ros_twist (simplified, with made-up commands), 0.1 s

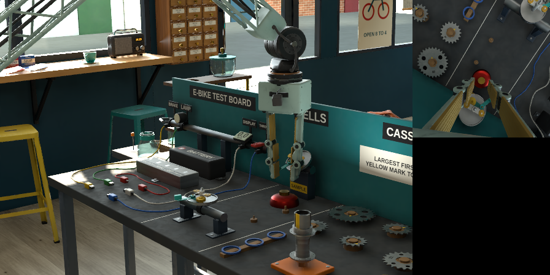R 887 -261 96, 0 0 -100, -40 91 0, 43. Camera -331 -1554 616, 58 78 -23, 80 -60 -3

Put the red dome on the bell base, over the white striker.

twist: {linear: {x: 0.000, y: 0.000, z: 0.000}, angular: {x: 0.00, y: 0.00, z: 0.00}}
gripper: {position: 0.043}
